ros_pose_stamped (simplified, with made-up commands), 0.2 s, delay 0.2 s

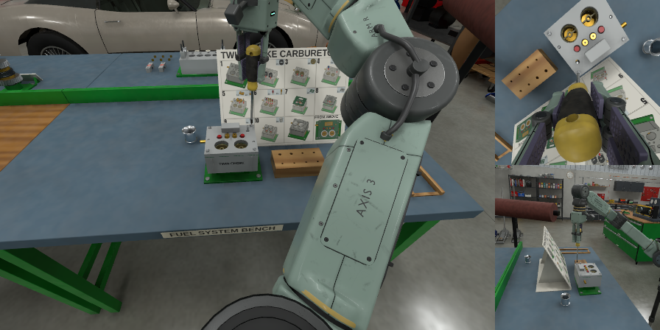R 752 119 1129, -1 0 -100, 35 94 0, 30. Base. Head 13 45. Camera 236 18 1333, 69 15 -70, 22 -98 0
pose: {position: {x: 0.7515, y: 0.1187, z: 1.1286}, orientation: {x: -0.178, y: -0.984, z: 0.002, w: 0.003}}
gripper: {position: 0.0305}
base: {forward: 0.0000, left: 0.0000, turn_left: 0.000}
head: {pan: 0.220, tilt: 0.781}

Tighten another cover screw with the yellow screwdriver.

pose: {position: {x: 0.7523, y: 0.1212, z: 1.1285}, orientation: {x: 0.285, y: -0.958, z: 0.002, w: 0.002}}
gripper: {position: 0.0224}
